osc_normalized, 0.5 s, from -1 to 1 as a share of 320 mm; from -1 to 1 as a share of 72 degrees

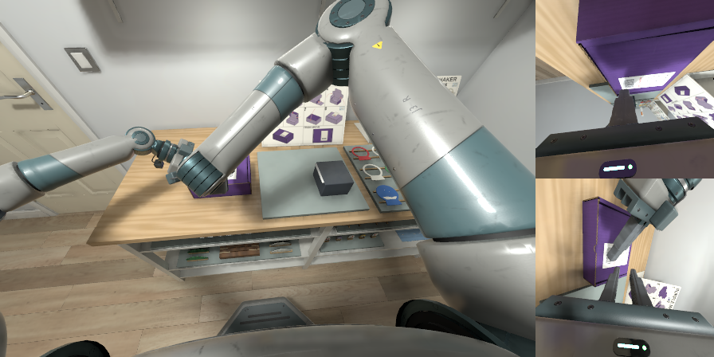R 572 93 971, 77 -1 -64, 64 -1 77, 24. L 595 119 904, -1 -80 -60, 100 0 0, 0. Base. Head -6 49. Camera 134 -4 1387, 65 -7 -76, -10 -100 0

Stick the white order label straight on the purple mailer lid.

[-0.023, -0.155, 0.058, -0.001, 0.002, 0.000, 0.00, 0.021, 0.270, 0.117, -0.002, 0.000, -0.005, 0.00, 0.000, 0.000, 0.000, 0.000, 0.000]
